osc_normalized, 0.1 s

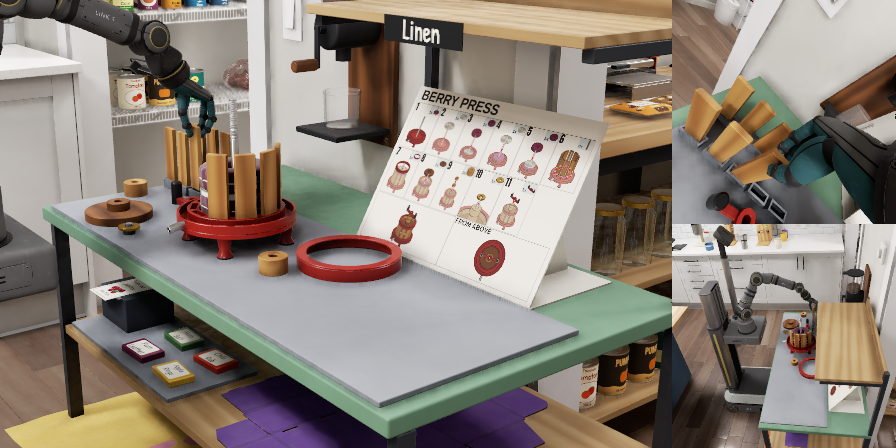R 566 138 151, -4 0 -100, 100 0 -4, 7, tips 13 27 104, 18 47 105, 3 47 105. Base. Camera -361 -1557 558, 57 76 -30, 80 -60 0

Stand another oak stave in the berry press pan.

[0.001, -0.110, 0.062, 0.000, 0.000, 0.000, 1.00, 0.000, 0.000, 0.000, 0.000, 0.000, 0.000, 0.000, 0.000, 0.000, 0.000, 0.000, 0.000]
